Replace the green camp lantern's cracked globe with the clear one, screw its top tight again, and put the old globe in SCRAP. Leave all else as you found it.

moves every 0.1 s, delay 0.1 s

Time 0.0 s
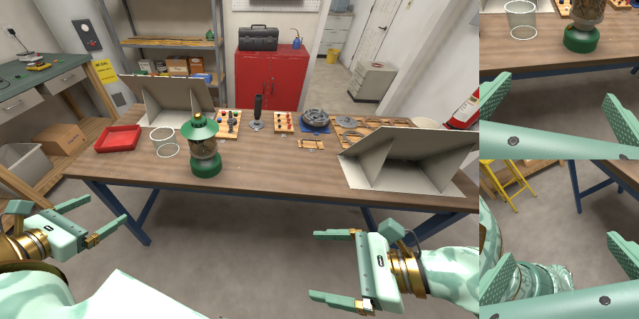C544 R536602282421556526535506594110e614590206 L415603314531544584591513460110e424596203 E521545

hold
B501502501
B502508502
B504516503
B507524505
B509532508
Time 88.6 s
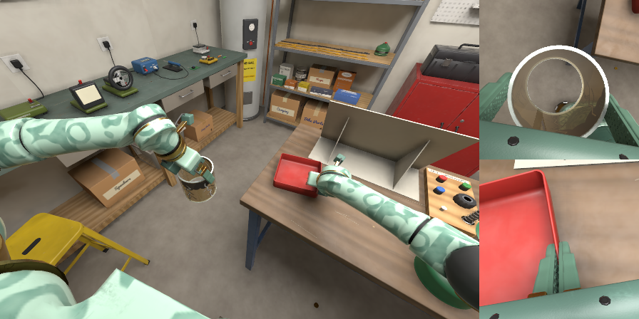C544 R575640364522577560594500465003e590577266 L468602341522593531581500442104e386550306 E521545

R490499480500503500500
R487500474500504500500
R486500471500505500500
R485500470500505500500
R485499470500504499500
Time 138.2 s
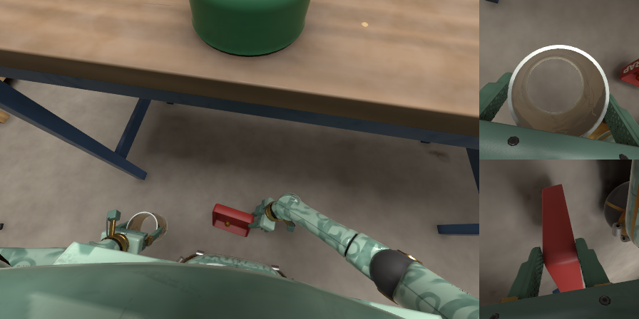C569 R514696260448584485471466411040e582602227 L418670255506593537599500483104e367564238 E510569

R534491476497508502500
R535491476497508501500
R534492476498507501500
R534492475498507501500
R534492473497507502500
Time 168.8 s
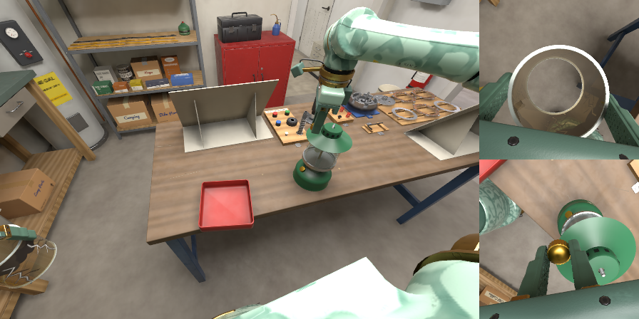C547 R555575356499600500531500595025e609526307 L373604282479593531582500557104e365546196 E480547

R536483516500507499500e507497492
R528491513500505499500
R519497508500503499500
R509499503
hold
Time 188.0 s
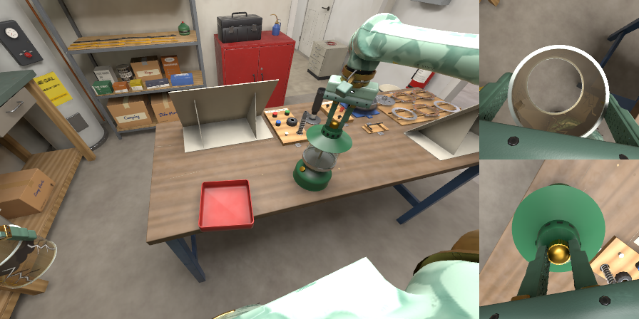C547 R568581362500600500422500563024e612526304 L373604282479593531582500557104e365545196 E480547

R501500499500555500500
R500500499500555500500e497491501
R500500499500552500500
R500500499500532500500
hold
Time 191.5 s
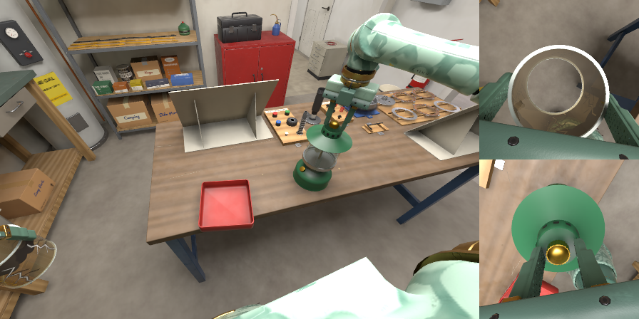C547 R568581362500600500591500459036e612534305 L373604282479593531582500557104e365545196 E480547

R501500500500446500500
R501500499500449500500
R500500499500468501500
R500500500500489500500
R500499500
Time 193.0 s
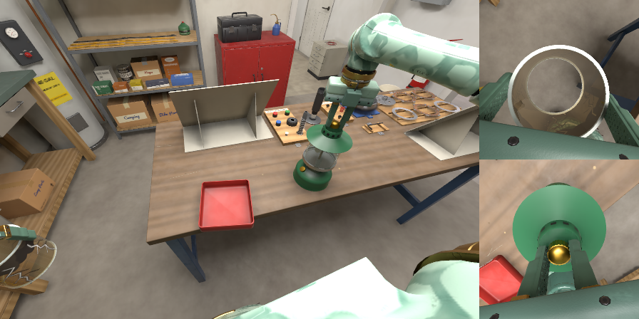C547 R568581362500600500588500453025e613534305 L373604282479593531582500557104e365545196 E480547

R501500499500555499500
R501500499500554499500
R501500499500555499500
R501500499500554499500e499492500 Le500500500
R501500499500554499500
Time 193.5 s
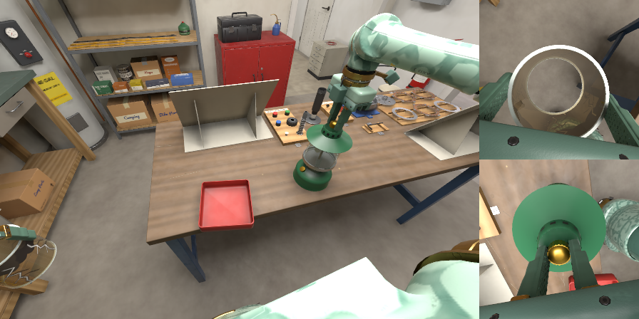C547 R568581362499600500504500400025e613531305 L373604282479593531582500557104e365545196 E480547

R501500499500554499500
R501500499500554499500
R501500499500555499500
R501500499500555499500
R501500499500554500500
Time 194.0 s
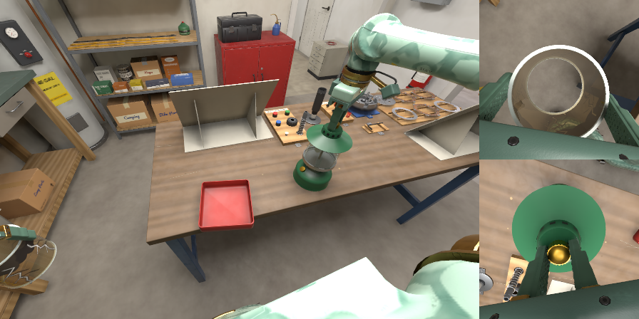C547 R568582362500600500416500446025e613529305 L373604282479593531582500557104e365545196 E480547

R501500499500555500500e499492499
R501500499500555499500
R501500499500555499500
R501500499500555499500
R501500499500555499500
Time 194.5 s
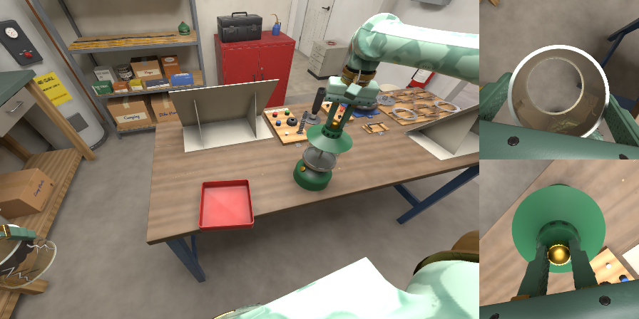C547 R568581362500600500411500545025e612526304 L373603282479593531582500557104e365545196 E480547

R501500499500555499500
R501500499500554499500
R501500499500555499500
R501500499500551499500
R501500499500532500500e499493499
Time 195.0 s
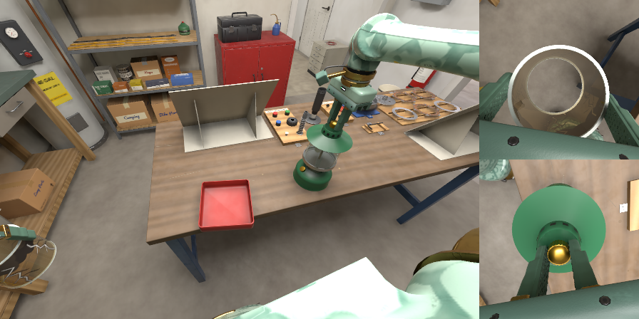C547 R568582362500600500492500600025e612524304 L373604282479593531582500557104e365545196 E480547

hold
hold
R501500499500500500500
hold
R501500499500500500511
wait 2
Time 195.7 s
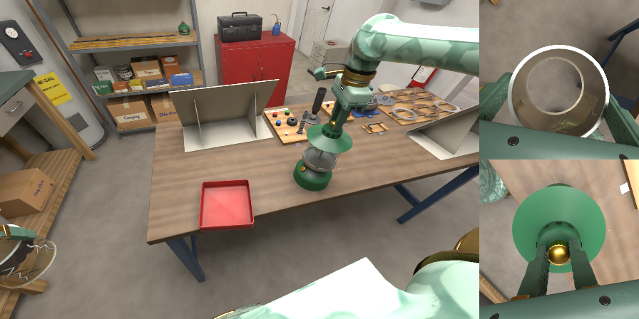C547 R568582362500600500502500600036e612522304 L373604282479593531582500557104e365545196 E480547

R500499500
R499499500500496500500
R500499500500477500500
R500499500500456500500
R501500500499447500500
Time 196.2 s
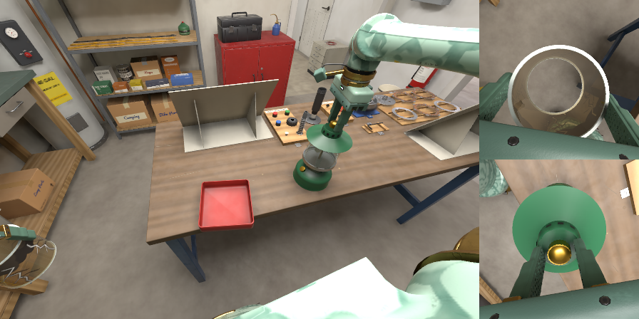C547 R568581362500600500478500598036e612524304 L373603282479593531582500557104e365545196 E480547

R500500499499445500500
R500500499500445500500
R500499500500446501500
R501499500500445501500
R501500499500445500500
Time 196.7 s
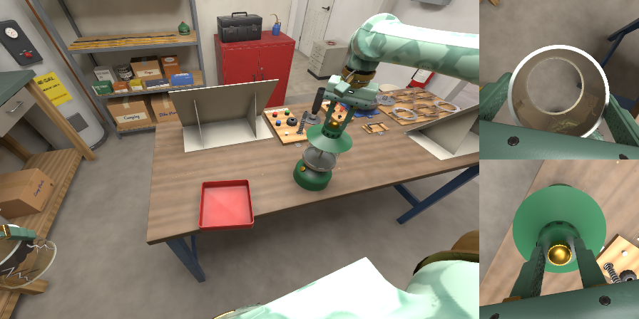C547 R568581362500600500405500530036e612527305 L373603282479593531582500557104e365545196 E480547

R500500499500446500500
R500500500500445500500e499501501
R500500500500446500500
R500499500500445500500
R501500499499446500500
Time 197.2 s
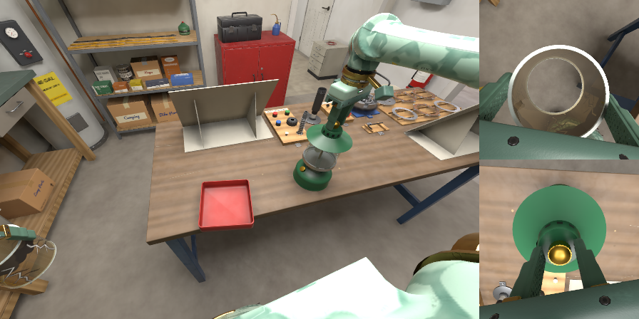C547 R568581362500600500426500433036e612529305 L373603282479593531582500557104e365545196 E480547

R501500499500446500500
R500500500500445501500
R500499500500445501500
R500499500500445500500
R500500499500446500500e501500500
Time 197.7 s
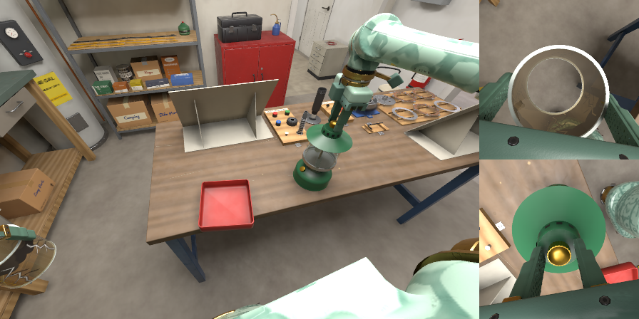C547 R568581362500600500520500402036e613532305 L373603282479593531582500557104e365545196 E480547

R500500499500445500500
R500499500500445500500
R501500500500445500500
R501500500500446501500
R500500499500446501500
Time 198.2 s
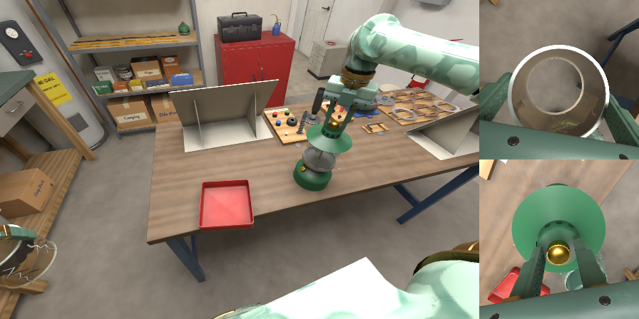C547 R568582362500600500595500468036e613534305 L373604282479593531582500557104e365545196 E480547

R500500499500445500500
R500500499500446500500
R500499500500445501500
R501499500500445501500
R501500500500449500478e500501500
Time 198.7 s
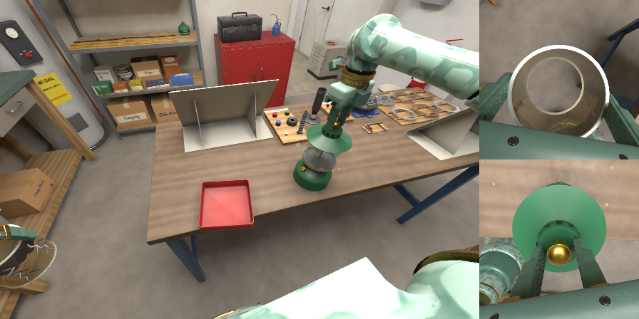C547 R568582362500600500575500566036e613537305 L373604282479593531582500557104e365545196 E480547

R500500499500469500500
hold
hold
R500499500500504500500
R500499500500523500500
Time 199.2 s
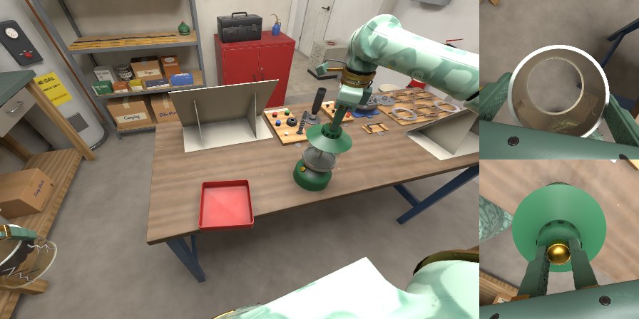C547 R568582362500600500546500589025e612537305 L373604282479593531582500557104e365545196 E480547

R500499500500544500500
R500499500500554500500
R500499500500555500500
R500499500500555499500
R501499500500555499500
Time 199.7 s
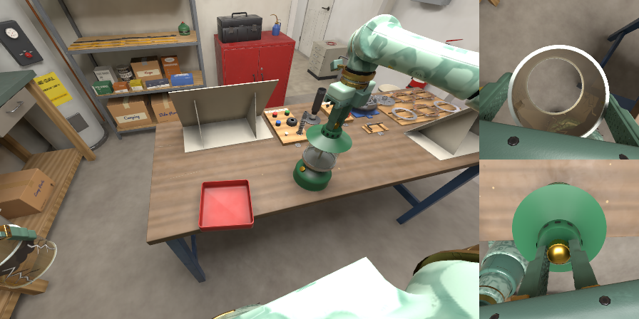C547 R568582362500600500599500513025e612536305 L373604282479593531582500557104e365545196 E480547

R501499500500554499500
R501499500500554499500e500493500
R501499501500555499500
R502499500500555499500
R502499500500555499500
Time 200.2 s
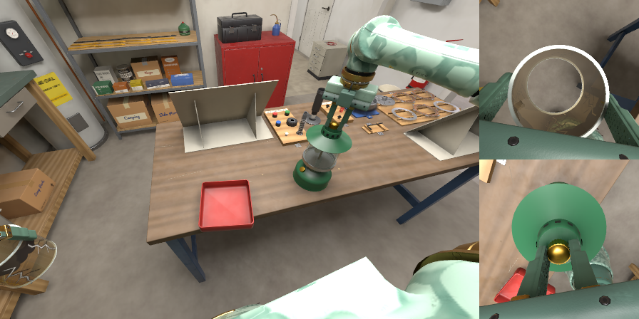C547 R568582362499600500569501428025e613534305 L373604283479593531582500557104e365546196 E480547

R502499500500555498500
R502500500500555498500
R502500499500555499500e499493500 Le500501500
R502500499500554499500
R502501499499555499500
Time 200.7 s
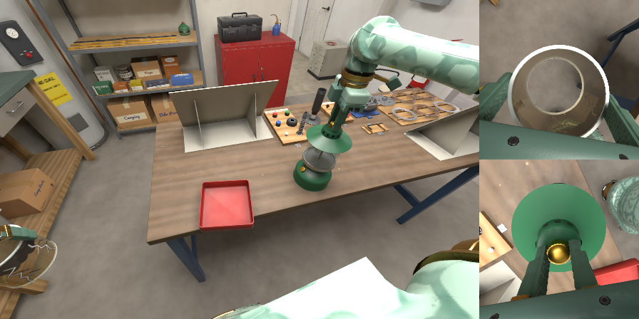C547 R568582362500600501473500404025e613531305 L373604282479593531582500557104e365546196 E480547

R502501499499555499500
R502501498500554499500
R502501498500555500500
R502502498500555500500
R501502498500555499500e498492500
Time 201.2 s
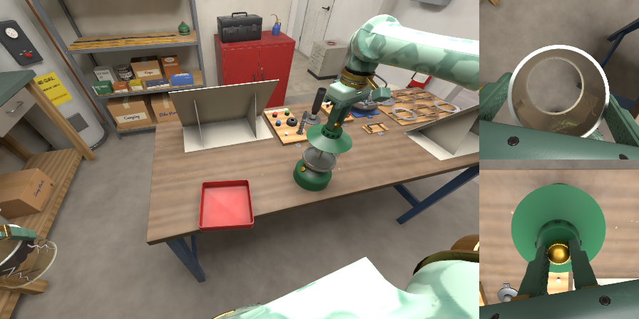C547 R568582362500600501401500484025e613529305 L373604282479593531582500557104e365546196 E480547

R501503498499553499500
R501503498499544500500
R501503498500534500500
R501503499500530499500
R501503499499529499500
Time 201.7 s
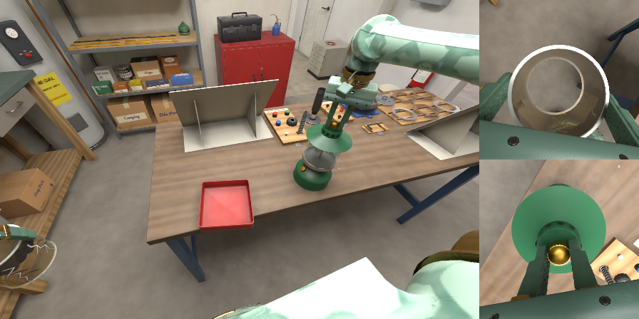C547 R568582362500600501419500558024e612526305 L373604282479593531582500557104e365545196 E480547

R501504499499529500500
R501504499500528500500
R501504499500518500500
hold
hold
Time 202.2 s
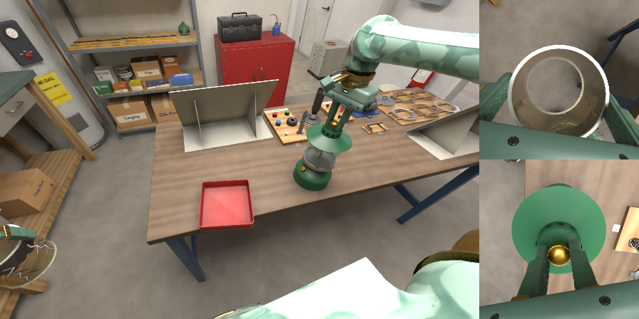C547 R568582362500600501445499583024e612525304 L373604282479593531582500557104e365545196 E480547

R501500500500500500500
hold
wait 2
R500500500500500500526
hold
hold
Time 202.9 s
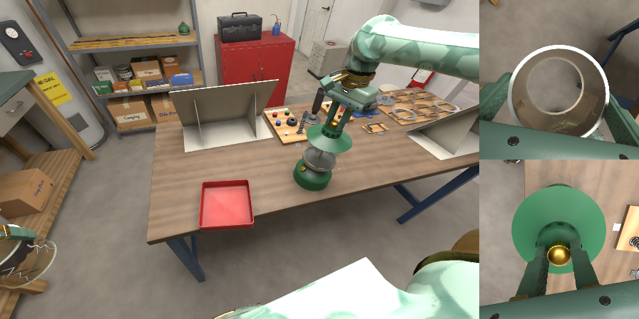C547 R568582362500600501445499584050e612525304 L373604282479593531582500557104e365545196 E480547

hold
hold
R501496499
R501491499
R500479499
R498466499500497500500
